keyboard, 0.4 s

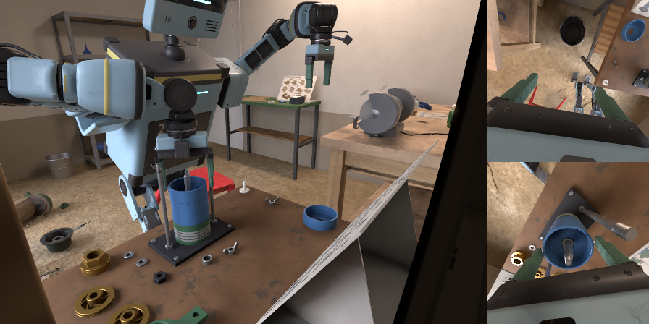R -140 269 599, 1 100 -1, 99 -1 14, 99. L 256 73 978, 0 100 0, -68 0 -73, 110. Base. Camera 422, -1 34 94, 100 2 0

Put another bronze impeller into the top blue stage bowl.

R> a6 r63 s9 e1 x40
